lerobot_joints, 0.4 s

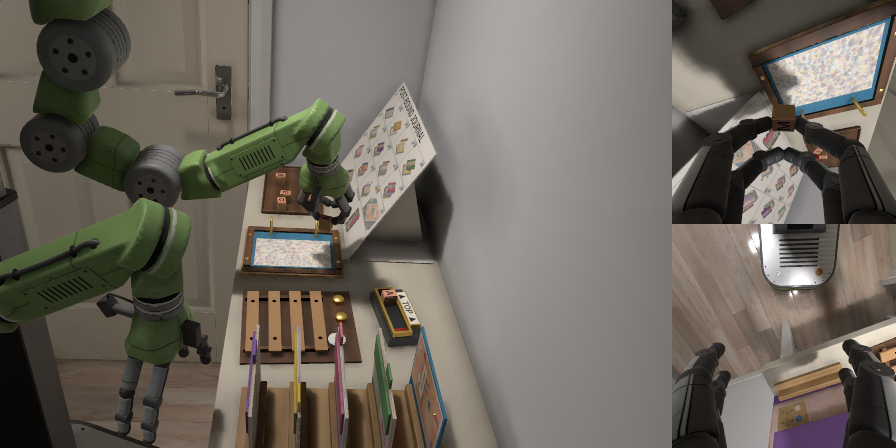R joints -19 -45 91 72 106 163 35, 376 -95 101, 0 0 -100, 0 100 0, 126, tips 18 -74 147, 18 74 147, -18 74 147, -18 -74 147. L joints 18 -22 76 66 99 142 96, 438 421 121, 0 43 -90, -100 0 0, 21, tips 18 17 147, 18 -19 147, -18 -6 142, -18 6 142. Torso joints 685. Base. Camera 715 -569 743, -21 82 -54, 95 30 8
{"right_j1.pos": -19.1, "right_j2.pos": -45.4, "right_j3.pos": 91.2, "right_j4.pos": 72.1, "right_j5.pos": 106.3, "right_j6.pos": 163.3, "right_j7.pos": 35.4, "right_grip.pos": 100, "right_thumb_x.pos": 18.4, "right_thumb_y.pos": -73.9, "right_thumb_z.pos": 146.7, "right_index_x.pos": 18.4, "right_index_y.pos": 73.7, "right_index_z.pos": 146.7, "right_middle_x.pos": -18.4, "right_middle_y.pos": 73.7, "right_middle_z.pos": 146.7, "right_ring_x.pos": -18.4, "right_ring_y.pos": -73.7, "right_ring_z.pos": 146.7, "left_j1.pos": 17.8, "left_j2.pos": -22.3, "left_j3.pos": 76.3, "left_j4.pos": 66.1, "left_j5.pos": 98.8, "left_j6.pos": 141.8, "left_j7.pos": 96.0, "left_grip.pos": 16, "left_thumb_x.pos": 18.4, "left_thumb_y.pos": 17.4, "left_thumb_z.pos": 146.5, "left_index_x.pos": 18.4, "left_index_y.pos": -19.2, "left_index_z.pos": 146.7, "left_middle_x.pos": -18.4, "left_middle_y.pos": -6.2, "left_middle_z.pos": 142.2, "left_ring_x.pos": -18.4, "left_ring_y.pos": 6.5, "left_ring_z.pos": 142.1, "t1.pos": 685.2, "forward.pos": 0.0, "left.pos": 0.0, "turn_left.pos": 0.0}

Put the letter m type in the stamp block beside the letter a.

{"right_j1.pos": -19.1, "right_j2.pos": -45.6, "right_j3.pos": 91.3, "right_j4.pos": 72.2, "right_j5.pos": 106.3, "right_j6.pos": 163.4, "right_j7.pos": 35.4, "right_grip.pos": 100, "right_thumb_x.pos": 18.4, "right_thumb_y.pos": -73.8, "right_thumb_z.pos": 146.7, "right_index_x.pos": 18.4, "right_index_y.pos": 73.6, "right_index_z.pos": 146.7, "right_middle_x.pos": -18.4, "right_middle_y.pos": 73.6, "right_middle_z.pos": 146.7, "right_ring_x.pos": -18.4, "right_ring_y.pos": -73.6, "right_ring_z.pos": 146.7, "left_j1.pos": 7.2, "left_j2.pos": 7.5, "left_j3.pos": 63.4, "left_j4.pos": 41.8, "left_j5.pos": 87.8, "left_j6.pos": 153.8, "left_j7.pos": 115.6, "left_grip.pos": 4, "left_thumb_x.pos": 18.4, "left_thumb_y.pos": 4.9, "left_thumb_z.pos": 141.7, "left_index_x.pos": 18.4, "left_index_y.pos": -0.4, "left_index_z.pos": 139.8, "left_middle_x.pos": -18.4, "left_middle_y.pos": -2.5, "left_middle_z.pos": 140.7, "left_ring_x.pos": -18.4, "left_ring_y.pos": 2.6, "left_ring_z.pos": 140.6, "t1.pos": 685.0, "forward.pos": 0.0, "left.pos": -0.1, "turn_left.pos": 0.0}
